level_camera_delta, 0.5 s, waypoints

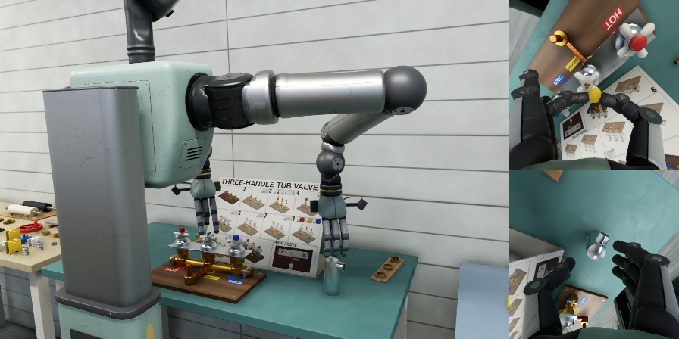R 200 409 1106, 1 100 -2, 5 -2 -100, 57, tips 0 -39 145, 23 36 147, 0 36 147, -23 36 147. L -168 382 1268, 3 100 -5, -24 5 97, 12, tips 0 16 128, 23 -86 142, 0 -14 130, -23 -78 145. Base. Camera 545, -1 17 99, 100 4 0

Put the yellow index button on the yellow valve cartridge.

R499501500500500500500i500500500m500500500r500500500 L508505486500493499488t500489494i500500500m500518490r500500500
